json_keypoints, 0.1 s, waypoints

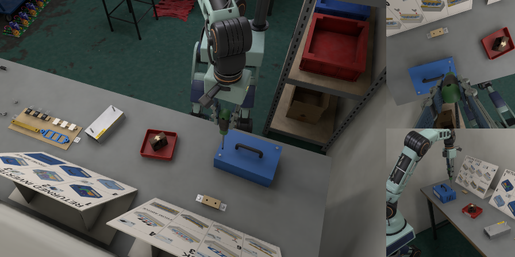R 559 45 261, 0 1 -100, -24 -97 -1, 30. Base. Camera 976 63 875, -52 -14 -84, -18 98 -5
{"arm": {"points": [558.4, 44.4, 381.1, 564.9, 70.0, 261.4, 553.0, 21.0, 260.9]}, "base": [0.0, 0.0, 0.000]}

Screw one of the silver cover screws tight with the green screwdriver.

{"arm": {"points": [566.8, 40.6, 378.2, 569.7, 51.7, 258.3, 564.9, 32.2, 258.1]}, "base": [-0.1, -0.2, 0.000]}
